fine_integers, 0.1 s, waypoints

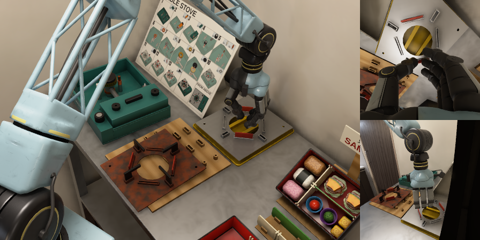R 804 -86 99, 0 -2 -100, 21 -98 2, 8, tips 0 -17 176, 30 14 178, 0 14 178, -30 14 178. Camera -116 -457 969, 61 41 -68, 56 -83 1
80377,-8637,9944,31037,3240,-64,765,0,-1694,17587,3034,1395,17807,0,1401,17813,-3034,1436,17797

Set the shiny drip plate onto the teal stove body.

80664,-8557,9910,30637,6011,71,711,0,-1617,17577,3034,1401,17804,0,1410,17811,-3034,1350,17799
